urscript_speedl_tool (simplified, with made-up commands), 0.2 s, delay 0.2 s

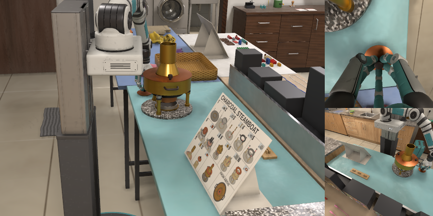R -87 808 2179, 0 100 0, -59 0 81, 18, tips 0 -17 147, 17 -5 147, 10 14 147, -10 14 147, -16 -5 147. Base. Camera 847, 1 39 92, 100 -2 0

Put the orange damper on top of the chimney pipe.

speedl(in_tool([0.004, -0.021, -0.210, -0.01, -0.02, -0.09]), a=5)
rq_move(250)
set_thumb([0.000, 0.000, 0.000])
set_index([0.000, 0.000, 0.000])
set_middle([0.000, 0.000, 0.000])
set_ring([0.000, 0.000, 0.000])
set_little([0.000, 0.000, 0.000])
set_base([0.000, 0.000, 0.00])
